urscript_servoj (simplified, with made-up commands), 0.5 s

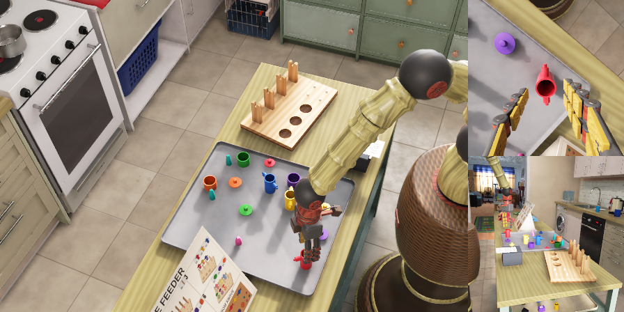R joints -20 10 40 98 0 32 1, 498 174 109, 0 0 -100, -32 95 0, 58. Torso joints 249. Base. Camera 557 1012 1580, 9 -63 -77, -100 -6 -7
servoj([-0.3534, 0.1721, 0.6926, 1.7047, 0.0048, 0.5651, 0.0197])
rq_move(144)
set_torso([0.249])
set_base([0.000, 0.000, 0.0000])

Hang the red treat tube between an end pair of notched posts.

servoj([-0.3528, 0.2314, 0.7285, 1.6825, 0.0046, 0.4936, 0.0112])
